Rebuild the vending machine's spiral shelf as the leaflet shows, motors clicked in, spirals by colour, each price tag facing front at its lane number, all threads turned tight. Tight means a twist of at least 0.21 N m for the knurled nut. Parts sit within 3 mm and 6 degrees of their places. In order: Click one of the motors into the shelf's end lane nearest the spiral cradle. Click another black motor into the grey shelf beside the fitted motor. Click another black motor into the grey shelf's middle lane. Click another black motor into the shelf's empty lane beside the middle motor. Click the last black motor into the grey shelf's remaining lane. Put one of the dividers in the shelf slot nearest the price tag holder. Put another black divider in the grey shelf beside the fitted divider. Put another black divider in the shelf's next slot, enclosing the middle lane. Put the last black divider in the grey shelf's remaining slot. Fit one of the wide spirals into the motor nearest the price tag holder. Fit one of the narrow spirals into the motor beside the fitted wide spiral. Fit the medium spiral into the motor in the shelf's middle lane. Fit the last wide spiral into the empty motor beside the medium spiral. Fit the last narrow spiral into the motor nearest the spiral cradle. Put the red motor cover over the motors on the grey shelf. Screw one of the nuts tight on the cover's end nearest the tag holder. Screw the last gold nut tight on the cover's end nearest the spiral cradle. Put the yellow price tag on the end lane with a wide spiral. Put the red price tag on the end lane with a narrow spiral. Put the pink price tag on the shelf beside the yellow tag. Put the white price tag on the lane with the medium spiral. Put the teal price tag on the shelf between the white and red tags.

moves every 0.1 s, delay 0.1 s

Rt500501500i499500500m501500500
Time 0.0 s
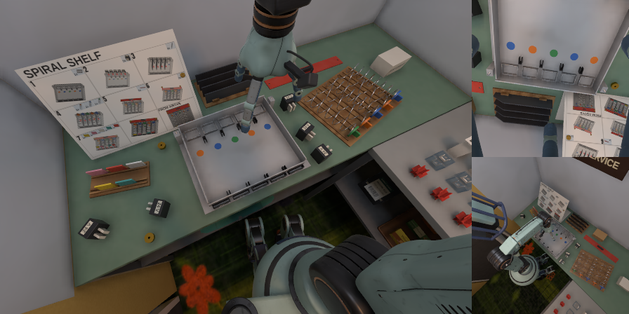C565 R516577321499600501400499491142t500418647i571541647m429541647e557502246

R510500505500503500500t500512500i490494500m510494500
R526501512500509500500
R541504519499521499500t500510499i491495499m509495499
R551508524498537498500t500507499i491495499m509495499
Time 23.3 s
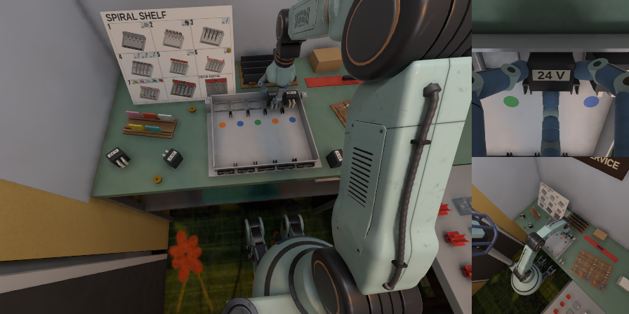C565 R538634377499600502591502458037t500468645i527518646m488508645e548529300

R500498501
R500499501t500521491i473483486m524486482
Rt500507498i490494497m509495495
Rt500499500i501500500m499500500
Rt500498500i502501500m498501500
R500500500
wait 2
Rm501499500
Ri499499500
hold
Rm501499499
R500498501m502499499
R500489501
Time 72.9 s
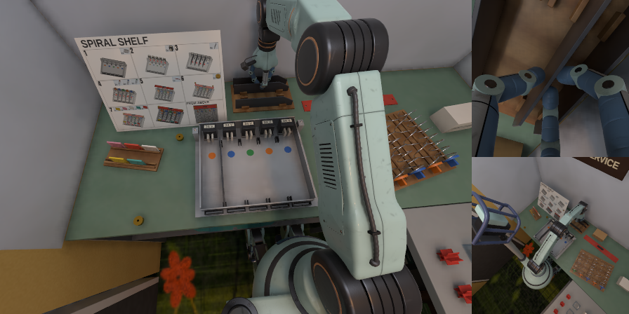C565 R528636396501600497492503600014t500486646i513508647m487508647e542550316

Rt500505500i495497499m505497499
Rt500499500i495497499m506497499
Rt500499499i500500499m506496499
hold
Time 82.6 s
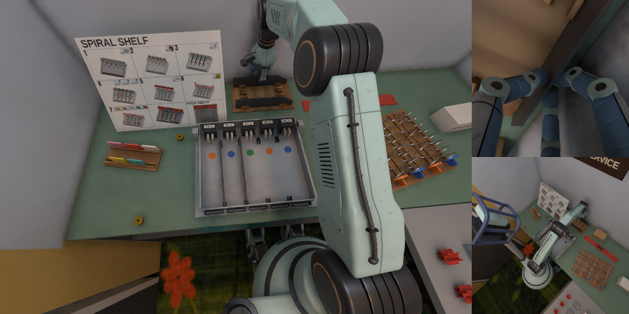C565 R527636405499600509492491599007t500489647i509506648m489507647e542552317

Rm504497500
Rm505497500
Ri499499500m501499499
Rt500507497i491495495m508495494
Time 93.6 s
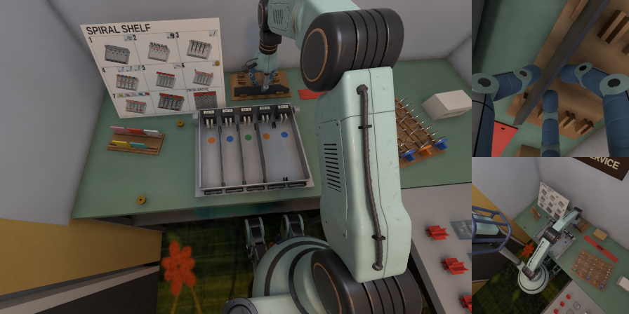C565 R528636392500600497492503600024t500480647i517510646m483510646e543546313

Rt500505500i496498500m504497500
Rt500505500i496497500m504497500
Rt500505500i496497500m504497500
Rt500505500i496497500m504498500
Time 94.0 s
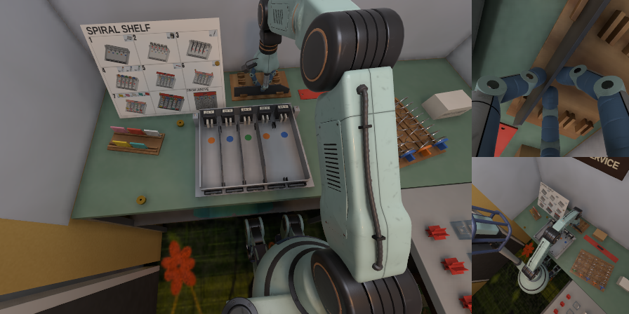C565 R528636392500600497492503600011t500487647i512507647m488507647e543546313

Rt500501500i496497500m505497500
Ri500500499m505497500
Rt500500499i500500499m506496499
Rt500503499i498498499m502498499
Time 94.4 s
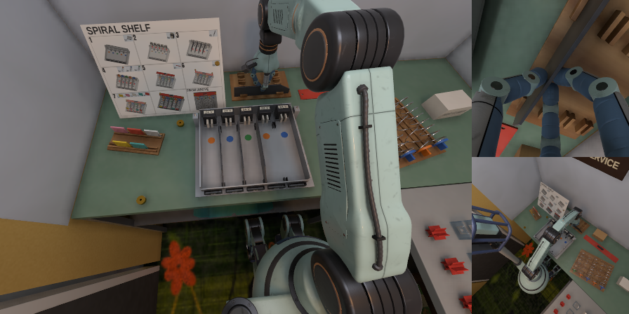C565 R528636392500600497492503600007t500488647i510506646m492505648e543546313

Rt500510495i489494495m509494493
Rt500516492i482490489m517490487
Rt500519489i480488486m520487484
hold
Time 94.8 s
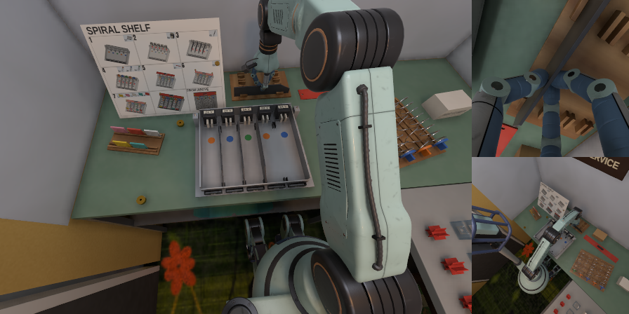C565 R528636392500600497492503600001t500490647i506505645m495505646e543546313

hold
R500490500m518487486
R500478500i483488487
R500464499
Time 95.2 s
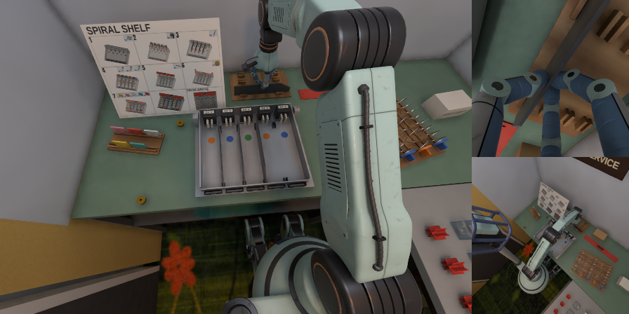C565 R528633392500600497492503600000t500490646i506505645m495505646e543545313

R501457495500502500500
R504460478499513500500
R507469459499525500500
R510481446500535500500
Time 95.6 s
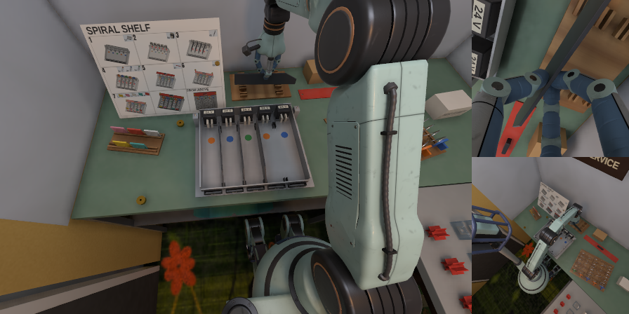C565 R529617386500600497505503600000t500490646i506505645m495505646e544536306

R511491441499541500500
R511497439499543500500
R511500440499543500500
R511500439499543501500
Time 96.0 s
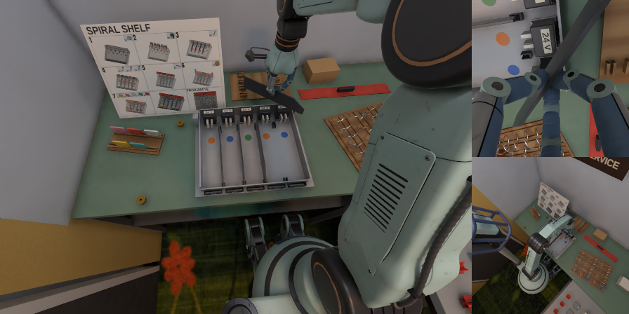C565 R534613361498600498561503579000t500490646i506505645m495505646e548517286

R511500439499542501500i483487487m517486487
R511503440499541500500
R510509443499539500500
R508521456499528500500
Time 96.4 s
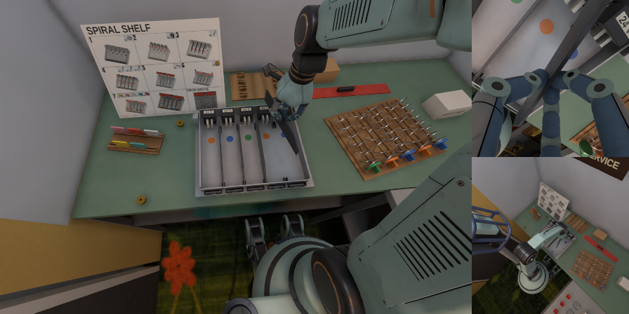C565 R539614335496600500596504528000t500490646i506504645m495504646e552506264

R505531472499514500500
R502530488499505500500
R501523497
R500513500
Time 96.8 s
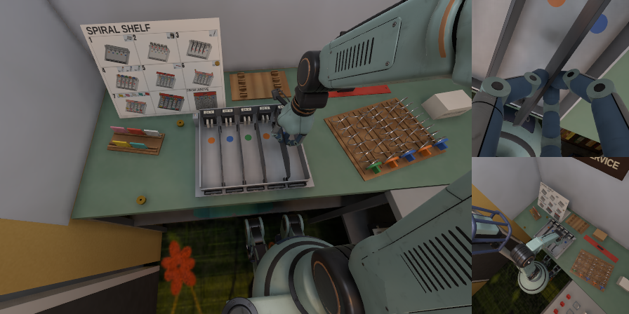C565 R541627324495600500600505508000t500490646i506504645m495504646e553505261

hold
hold
hold
R502504501502500501500
R503508502504500501500
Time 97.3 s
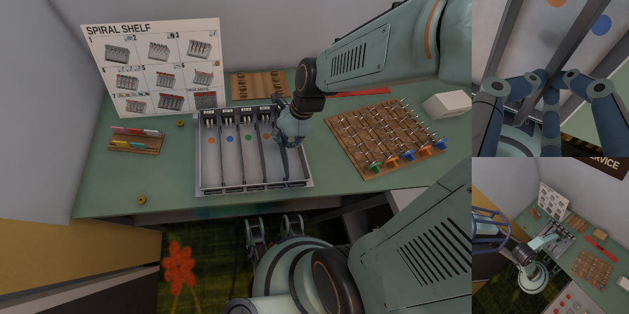C565 R541628324495600500600505509000t500490646i506504645m495504646e552506262

R502507499503500501500i483486487m516486487
R501504496
R500505498498500500500
R500508501496500500500
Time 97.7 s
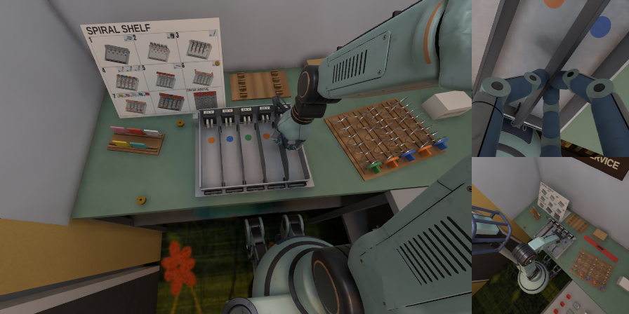C565 R542631324494600504599506509000t500490646i506504645m495504646e553506262

R500511501
R500512500
R500508500
hold
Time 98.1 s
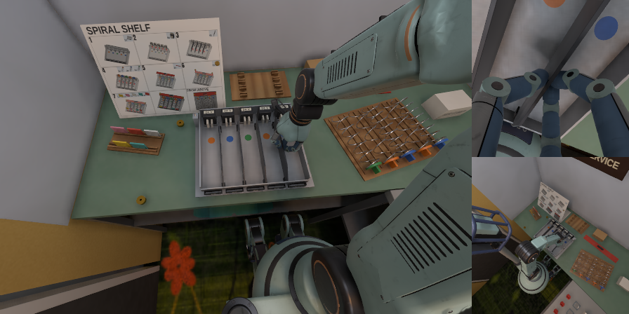C565 R542635324494600500599506509000t500490646i506504645m495504646e552507267

hold
R500500500t499519489i484486487m515485487
R500499500t499514492i488489490m512490491
Rt500505497i496496497m504496497
Rt500499500i501501500m499501500
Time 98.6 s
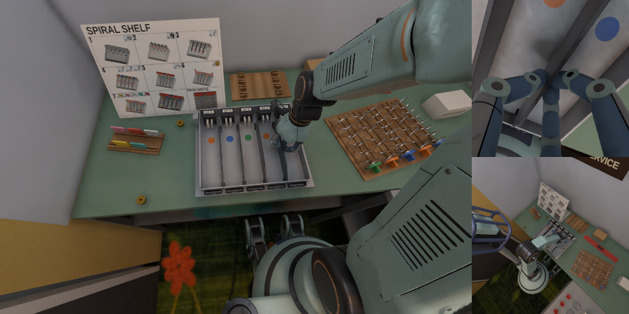C565 R542636324494600500599506509000t500489647i506504645m494504646e552508268

Rt500497500i503502500m497502500
Rt500496500i504502500m496502500
Rt500494499i506503500m493503500
Rt500496500i505502501
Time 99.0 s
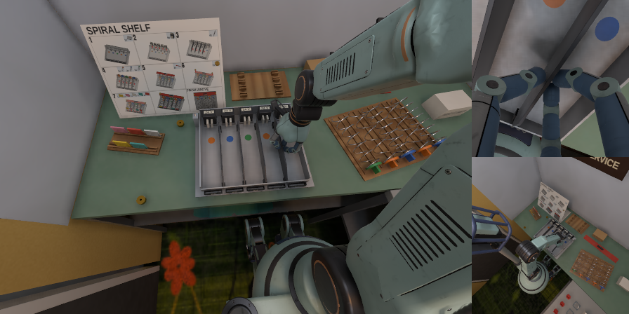C565 R542636324494600500599506509009t500485647i509506645m491506646e552508268

Rt500499500i504502501
hold
hold
R500489500m499500500
R501477500499501499500i501500500
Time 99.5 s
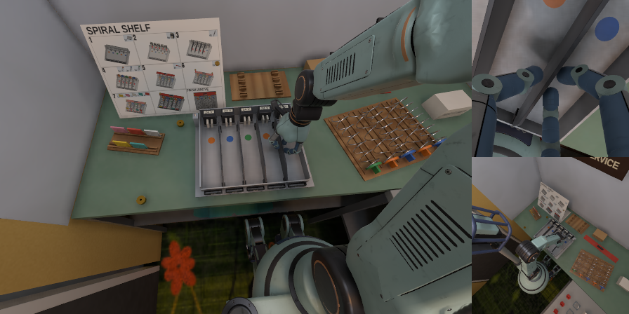C565 R542636324494600500599506509017t500483647i514508646m486508646e552508268

R508467499499502499500
R519462499500505498500t500494500i506503500m494503500
R538468498500514495500t500493500i506504500
R554480495499523492500
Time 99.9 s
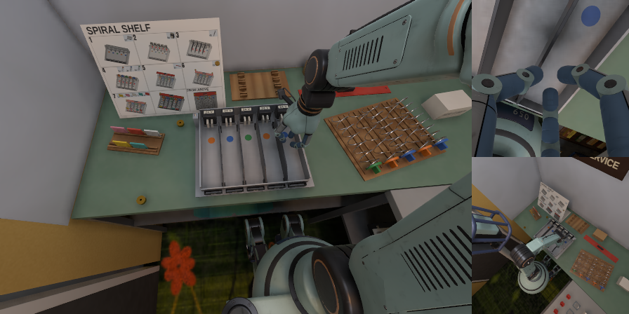C565 R546622324496600501600504505020t500482647i516509646m484509646e553504257

R563491495498528490500
R565497495497530489500
R566500496495531489500m499501500
R566501495494531490500
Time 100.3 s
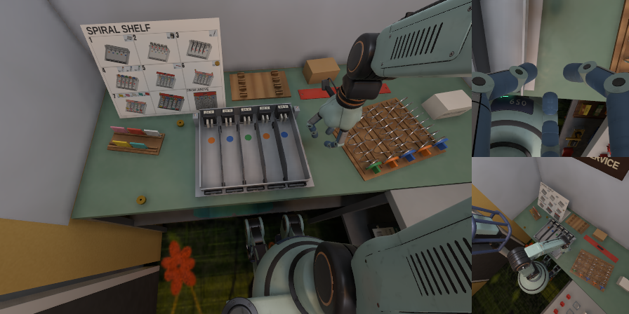C565 R575617322509600496592490461031t500476647i520512646m480511646e555504257

R566501496494530490500
R566501496493530490500
R568502496492531491500
R567503496491530493500
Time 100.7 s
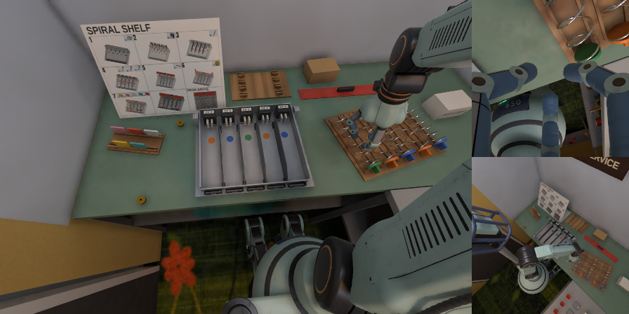C565 R600617320515597483568477430032t500476647i520512646m479512646e560507266

R564508495491526494500
R558514496493520495500
R539521497496513497500
R519524498
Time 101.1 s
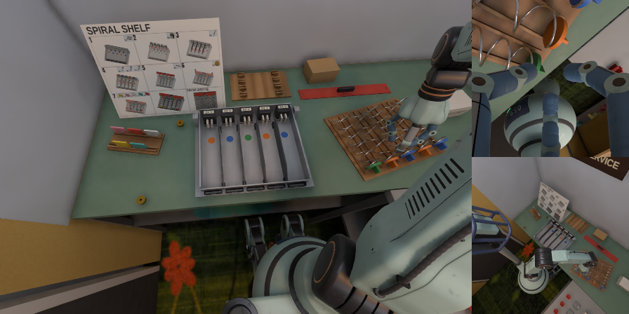C565 R627619318512593466535464414032t500476647i520512646m479512646e574516280

R507516499
R502506500500500499500
hold
hold
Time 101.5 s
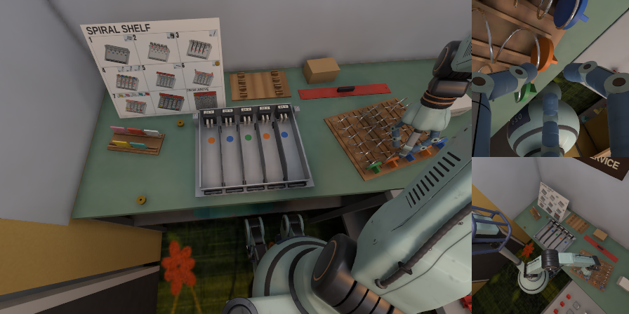C565 R633626317512593464530462413032t500476647i520512646m479512646e579519284

R499509499
R498518498500500499500
R499519496
R501516494
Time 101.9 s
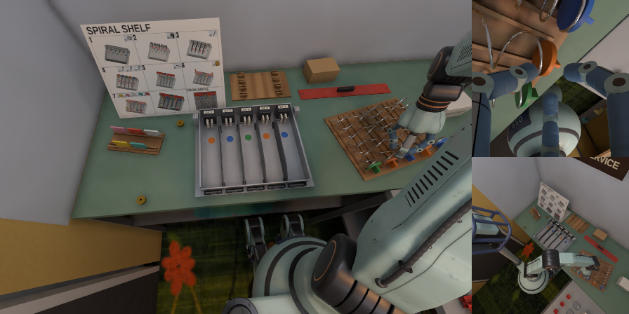C565 R632631317513592464530462413032t500476647i520512646m479512646e580521286

R503513491
R503510491
R502506494
hold
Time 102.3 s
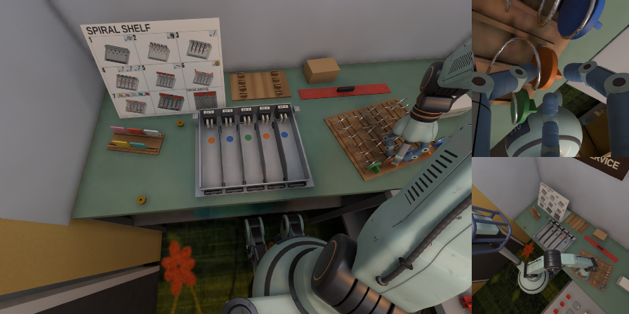C565 R633636313513592464530462412032t500476647i520512646m479512646e581521287

hold
Rt500505500i496497500m504498500
hold
Rt500505500
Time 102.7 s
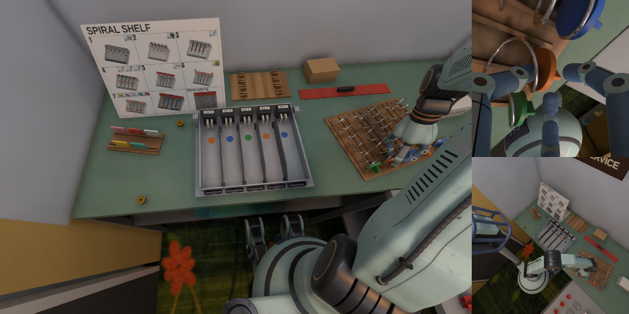C565 R633636313513592464530462412026t500480647i518510646m482511646e581522286

Rt500505500i496498500m504498500
Rt500505500i496498500m504498500
Rt500505500i496498500m504498500
Rt500501500i496497500m504497500
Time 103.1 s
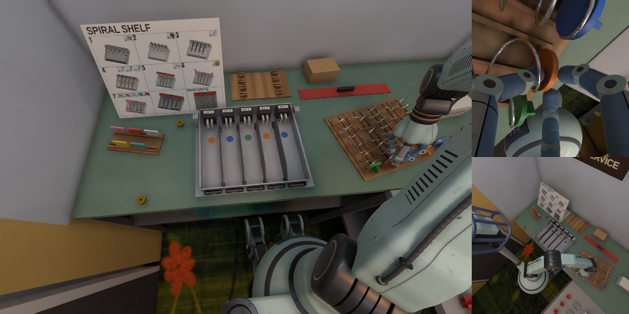C565 R633636313513592464530462413017t500484647i514509647m485509646e581522286

Ri500499500m504497500
Rt500505498i496497498m503497498
Rt500512494i488493493m510494493
Rt500518491i481489488m517490489
Rt500518491i481488487m518489488
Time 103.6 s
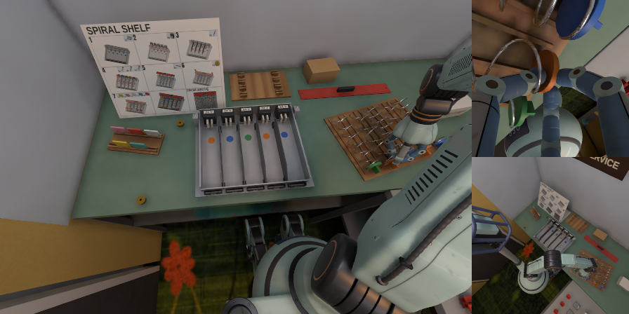C565 R633636313513592464530462413009t500487646i509508645m491508645e581522286

hold
Rt500515492m513488490
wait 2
R500489500
R500477500
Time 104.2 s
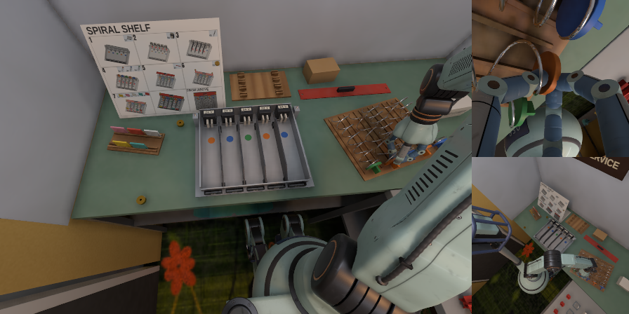C565 R633636313513592464530462412005t500489645i506508644m494508644e581521286

R499462500
R496453501
R481452504499495500500
R463459508499488500500
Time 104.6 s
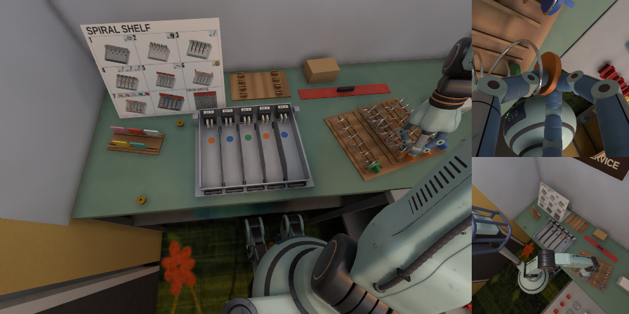C565 R632619313513593465531462413005t500489645i506508644m494508644e576516280

R448472511500479500500
R440485512500472501500
R437494512499466501500
R436498512499463501500
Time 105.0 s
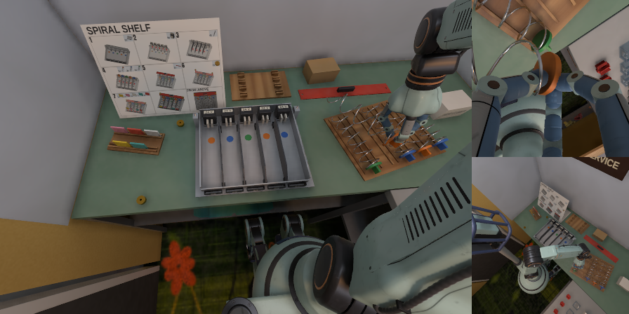C565 R609608318525592471558461429005t500489645i506508644m494508644e562508269

R436500512500463502500
R437501512500463502500
R437501513500462502500
R436501513500462502500
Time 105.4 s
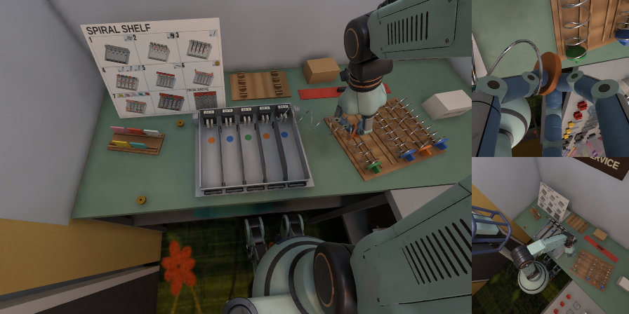C565 R578608324538592491589461478005t500489645i506508644m494508644e554504257

R437501512500463502500
R438502512500463502500
R437502513499462502500
R436502513499462502500
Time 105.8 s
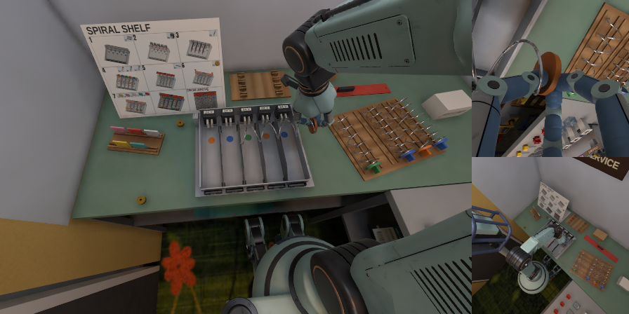C565 R555608329537592509590462522005t500489645i506508644m494508644e553503254

R436501513499462502500
R438501512499462502500
R438501513499462502500
R437502513500462502500
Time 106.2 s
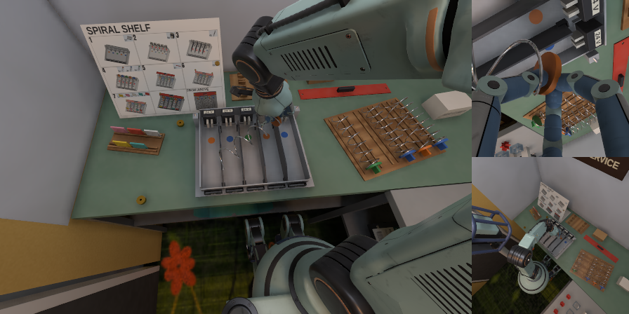C565 R524608336525593527559463572005t500489645i506508644m494508644e550504258

R437502514500462502500
R437503513499462501500
R437506514499464501500
R440512514499469502500
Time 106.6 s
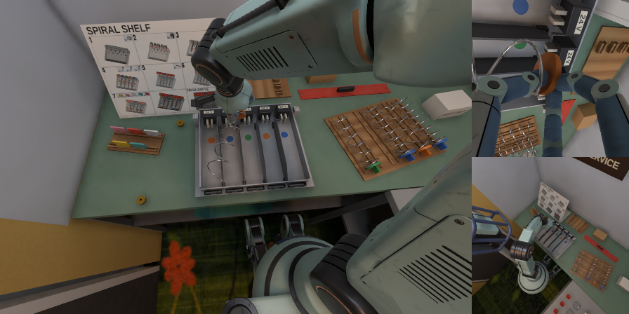C565 R497609341507593535513464592005t500489645i506508644m494508644e543507264

R448524511500477502500
R461533508500486501500
R477534505500493501500
R491528502
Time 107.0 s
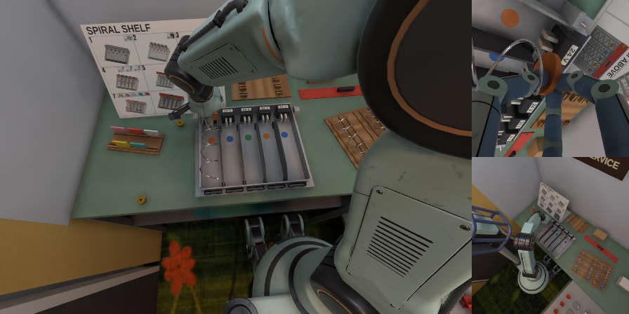C565 R480619345498594535492465593005t500489645i506508644m494508644e535512272

R499516500
hold
hold
hold
R500508500498499501500
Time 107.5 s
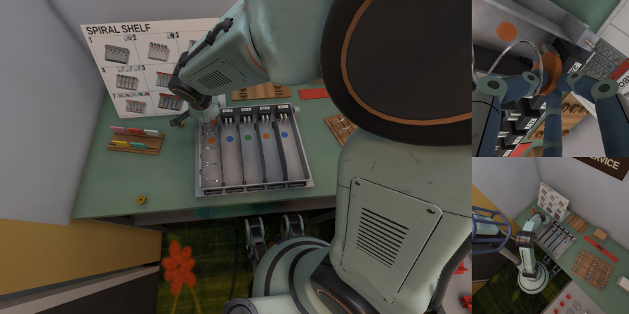C565 R479625345497593536492464593005t500489645i506508644m494508644e531514275

R500516500497498501500
R500517500498498501500
R500514500
R500512500
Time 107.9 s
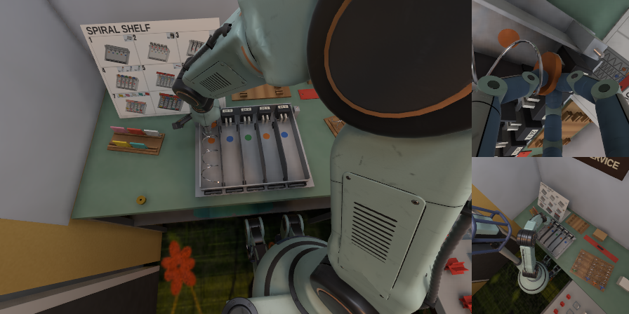C565 R479630345495594533490467594005t500489645i506508644m494508644e530516278

R500511501
R500508502
R500505503
R500502502
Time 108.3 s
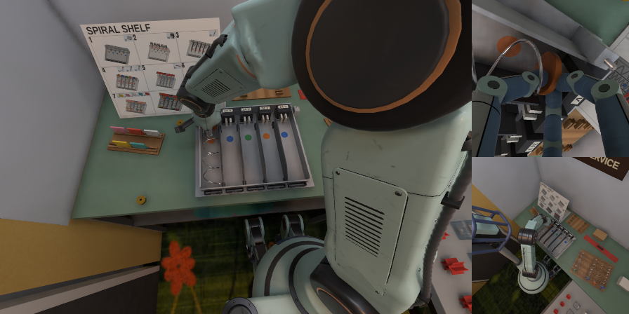C565 R479635346495594533490467594005t500489645i505508644m494508643e528518280

hold
hold
R499501502t500513493i488490491m511490492
R499500503t500504497i497495497m502495497
Rt500493500i509502502m491501502
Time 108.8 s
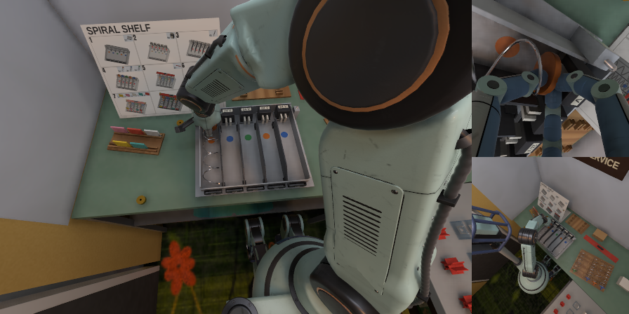C565 R478635346495594533490467594005t500488645i505508644m494507643e528518280

Rt500490501i513504503m488504503
Rt500491501i515504503m487504503
Rt500494501m488505503
Rt500498501i504501501m495502502
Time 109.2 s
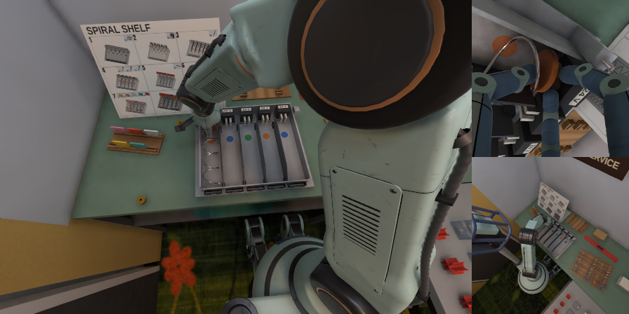C565 R478635347495594533490467594029t500477646i520511646m481511646e528518280

Rt500501500i499500500m500500501
Ri499500500m502499500
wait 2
R501498495
R502495490
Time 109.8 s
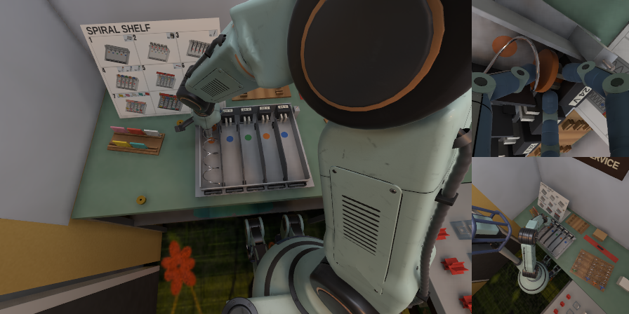C565 R478635346495594533490467594029t500478646i520511647m481511647e528518280

R501491489
R500489491
R500492495
hold
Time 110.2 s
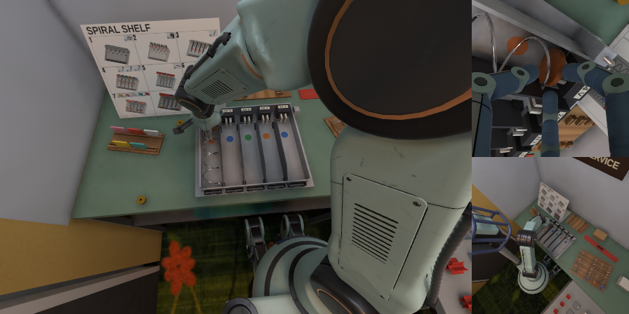C565 R479631342495594533490466594029t500478646i520511647m481511647e530516277

hold
hold
R500490500
R502478500500501500500
R514471499500503500500
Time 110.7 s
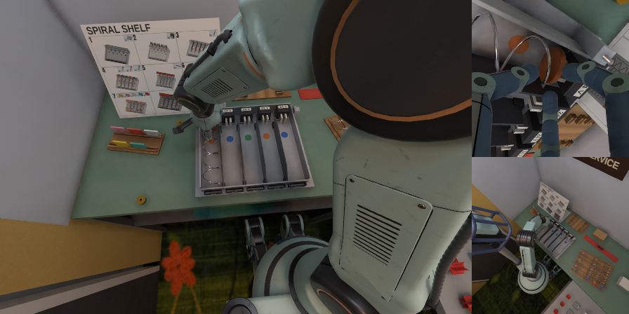C565 R479629342495594533490467594029t500478646i520511647m481511647e531515276

R528470497500506500500m501500500
R544477494499513500500t500504499i494497498m506497498
R555486493498520499500t500502500i498499500m502499500
R560494493498528499500t500505498i493496497m507496497
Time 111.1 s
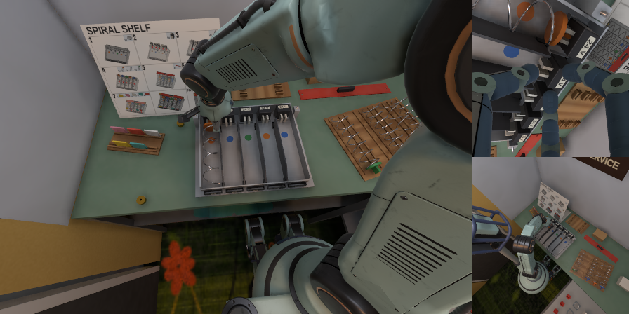C565 R490617341498594533500467594026t500479646i519511646m482510646e540509268

R561498493498533499500t500499501i501500501m499500501
R561500493498535499500t500499501m498501501
R562500493499536500500
R563500493499536500500
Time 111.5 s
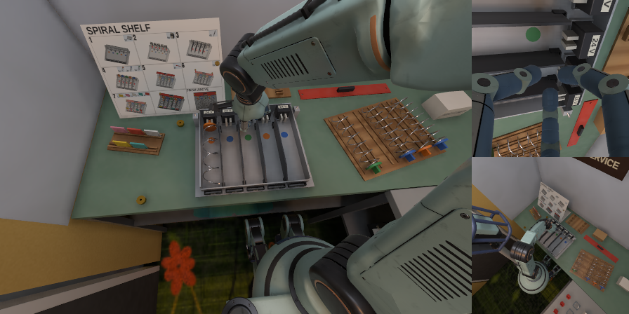C565 R520616337513595527548470583022t500480647i517509646m484509646e550505260

R562500493498536500500
R561500493498536500500
R562500493499536500500
R562500493499535500500
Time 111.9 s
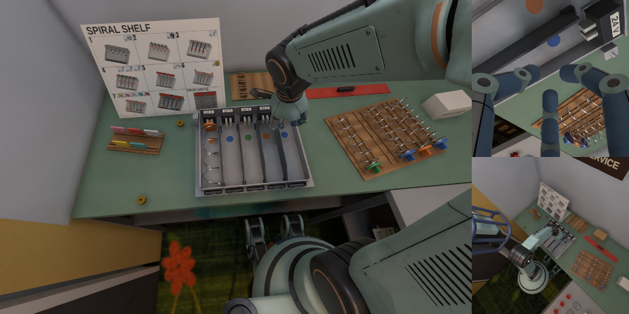C565 R544616334522596516580473553024t500480647i517510647m483510647e552504257

R563501494499536500500
R563501494499536500500
R563500494499535500500
R564500493500536501500
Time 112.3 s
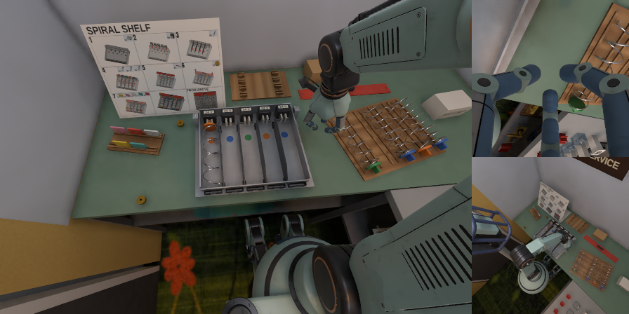C565 R571616331525597502597475506024t500480647i517510647m483510647e554505259

R564500494500536501500
R564500493500536500500
R564501493500536500500
R564501494501535500500
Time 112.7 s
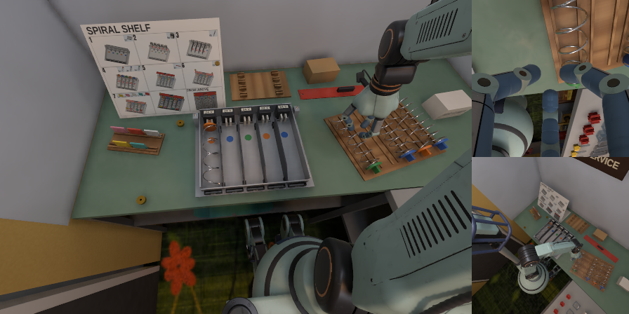C565 R598616328519598490587478456024t500480647i517510647m483510647e559507267

R564501494501534500500
R564501493501533500500
R564503492500531499500
R560508493500523499500
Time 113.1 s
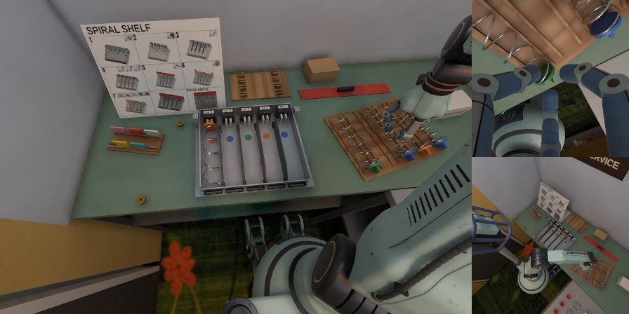C565 R626616325510598483554481418024t500480647i517510647m483510647e572512276

R554514494501515499500
R536520496501507499500
R516522498500502499500
R505515499
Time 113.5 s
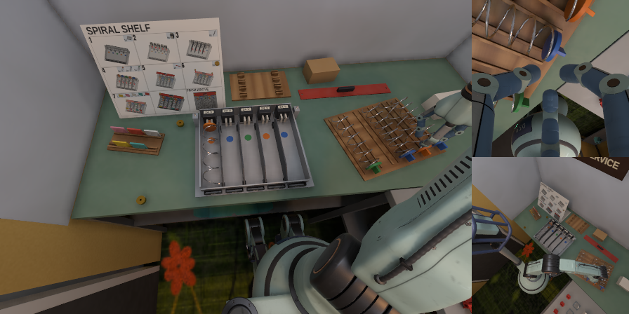C565 R647621322505598482532481407024t500480647i517510647m483510647e585520282

hold
hold
hold
R499510501
